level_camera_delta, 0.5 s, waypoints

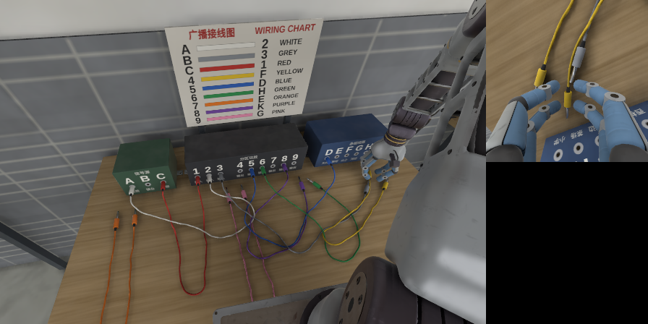R 467 605 513, -1 100 -4, -97 0 23, 20, tips 19 -18 146, 18 18 146, -18 18 146, -18 -18 146. Base. Head -10 47. Camera 637, 0 73 68, 100 0 0

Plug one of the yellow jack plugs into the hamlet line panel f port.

R500505507504507499501t500500500i500500500m500500500r500500500 B500500500
